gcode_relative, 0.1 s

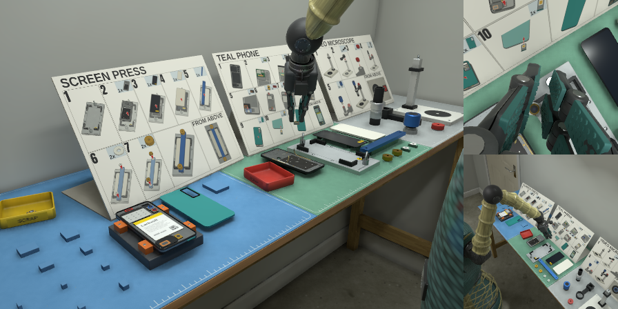R 546 -534 966, 14 -40 -91, -93 -36 1, 14. Base. Camera 250 504 1262, 40 -84 -37, -90 -43 0

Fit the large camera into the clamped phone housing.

G91 G1 X7.1 Y23.5 Z-1.4 A0.0 B-0.7 C2.1 S10.2
